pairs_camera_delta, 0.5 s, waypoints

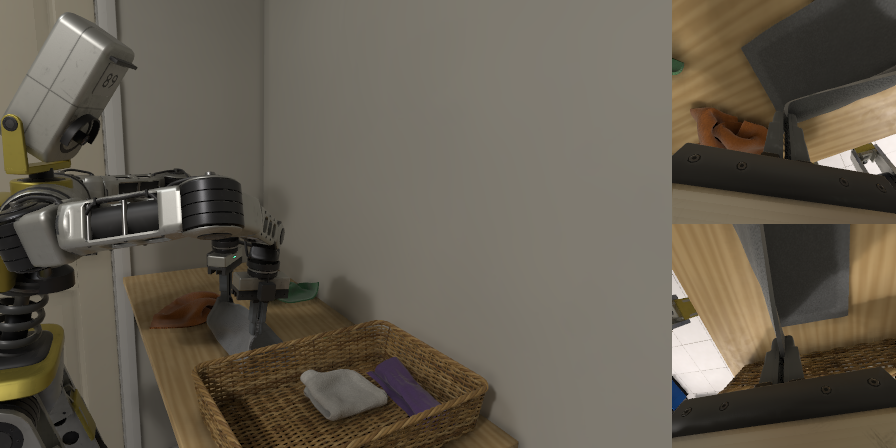R -172 224 962, -14 98 15, 86 4 50, 3. L -284 185 1158, -4 98 21, -17 20 -97, 4. Base. Camera 532, 4 -98 -21

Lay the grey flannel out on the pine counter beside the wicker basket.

R: position x=+43 y=+23 z=+29 rotation rx=-5.2 ry=-2.2 rz=+9.2 grip=-3 | L: position x=+38 y=+21 z=+26 rotation rx=+0.1 ry=-4.1 rz=-0.9 grip=-2 | base forward=+0 left=+0 turn_left=+0.0
